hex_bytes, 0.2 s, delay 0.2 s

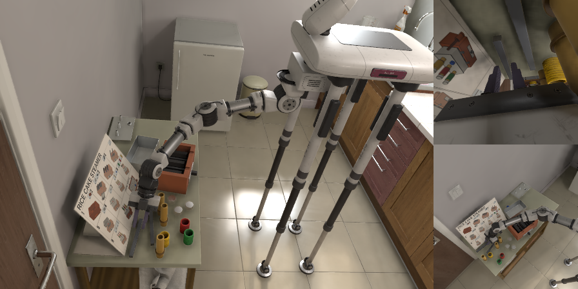R -171 1073 802, -14 86 -50, 99 12 -6, 23. Base. Camera 1113, 8 62 78, 99 -12 0

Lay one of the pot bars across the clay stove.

7FE80388B800800800C97800800800
